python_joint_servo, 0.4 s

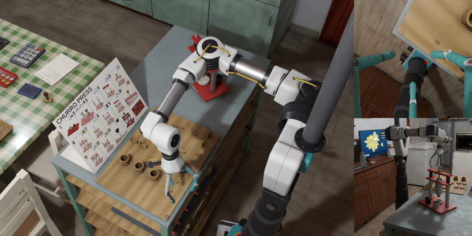R joints 95 7 -107 96 -74 69 -11, 332 149 114, -20 8 -98, 8 -99 -10, 83, tips 0 -48 199, 41 24 199, -42 24 199. Torso joints 457. Base. Camera -22 767 1461, 31 -54 -78, -87 -50 0
arm.servo_j([1.655, 0.119, -1.874, 1.672, -1.299, 1.210, -0.195])
arm.gripper.move(0.083)
arm.move_thumb(0.000, -0.048, 0.199)
arm.move_index(0.041, 0.024, 0.199)
arm.move_middle(-0.042, 0.024, 0.199)
torso.move(0.457)
base.move(0.000, 0.000, 0.000)

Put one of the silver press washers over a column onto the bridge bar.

arm.servo_j([1.557, -0.103, -1.887, 1.485, -1.322, 1.168, -0.198])
arm.gripper.move(0.084)
arm.move_thumb(0.000, -0.049, 0.199)
arm.move_index(0.042, 0.024, 0.199)
arm.move_middle(-0.042, 0.025, 0.199)
